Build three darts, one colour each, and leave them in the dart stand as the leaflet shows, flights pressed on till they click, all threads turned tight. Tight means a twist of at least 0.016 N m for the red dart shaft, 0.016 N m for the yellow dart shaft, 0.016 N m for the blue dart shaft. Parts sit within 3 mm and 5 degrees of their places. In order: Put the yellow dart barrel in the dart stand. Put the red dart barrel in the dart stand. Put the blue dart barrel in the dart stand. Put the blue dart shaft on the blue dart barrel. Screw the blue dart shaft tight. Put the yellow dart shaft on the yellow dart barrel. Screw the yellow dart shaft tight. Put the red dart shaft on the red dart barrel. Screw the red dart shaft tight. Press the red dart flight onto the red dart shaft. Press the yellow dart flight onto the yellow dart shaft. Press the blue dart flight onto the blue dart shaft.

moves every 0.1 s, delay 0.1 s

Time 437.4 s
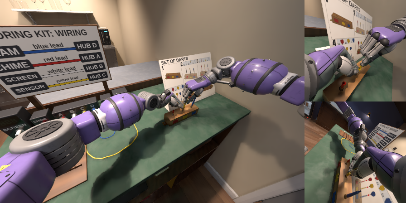C538 R544578353474597500405474482000t515537625i517554625m507544566r490542558e606536293 L539587354580559491489500401000t513459623i518451625m506456568r490459560e447551279 E476538

R501496500
hold
R501499500
hold
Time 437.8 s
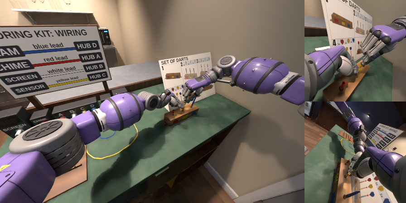C538 R544576353474596501405474482000t515537625i517554625m507544567r490542560e607535293 L539587354580559491489500401000t513459623i518451625m506456568r490459560e447551279 E476538

hold
R500501499500500497500
R499503499500500495500
R499503499
R499503500
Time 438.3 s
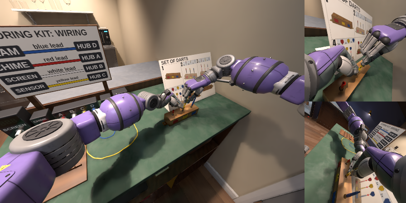C538 R544577352477597500404478482000t515537625i517554625m507544567r490542560e606535293 L539587354580559491489500401000t513459623i518451625m506456568r490459560e447551279 E476538

R500502500
hold
hold
hold
hold
